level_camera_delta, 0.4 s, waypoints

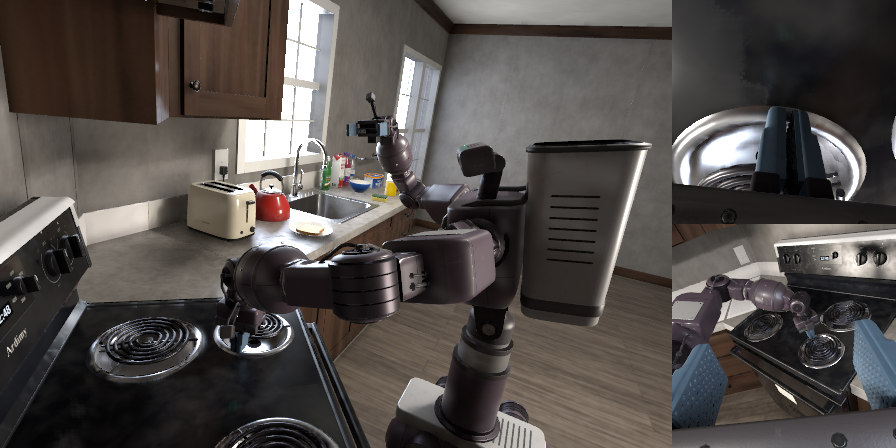R 98 69 1256, -48 7 -88, -87 14 48, 94. L -158 536 753, -1 100 0, -97 -1 23, 3. Camera 1475, 3 30 95, 99 -11 0

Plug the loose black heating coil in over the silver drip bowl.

R500500500 L500504502499501500497
